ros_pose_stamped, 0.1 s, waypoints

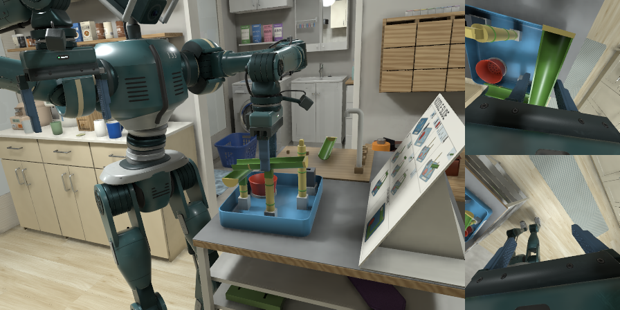R 369 -299 319, 0 0 -100, 0 -100 0, 110. L 497 62 163, -1 -1 -100, 49 -87 1, 49. Base. Camera 1027 -459 423, -75 59 -31, 64 77 -8
right_pose: {position: {x: 0.3685, y: -0.2992, z: 0.3185}, orientation: {x: -1.000, y: 0.001, z: 0.000, w: 0.000}}
right_gripper: {position: 0.1100}
left_pose: {position: {x: 0.4975, y: 0.0618, z: 0.1629}, orientation: {x: 0.967, y: 0.256, z: -0.004, w: 0.004}}
left_gripper: {position: 0.0485}
base: {forward: 0.0000, left: 0.0000, turn_left: 0.000}

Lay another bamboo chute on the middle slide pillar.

right_pose: {position: {x: 0.3685, y: -0.2987, z: 0.3184}, orientation: {x: -1.000, y: 0.001, z: 0.000, w: 0.000}}
left_pose: {position: {x: 0.4974, y: 0.0618, z: 0.1629}, orientation: {x: 0.966, y: 0.257, z: -0.003, w: 0.005}}
left_gripper: {position: 0.0509}
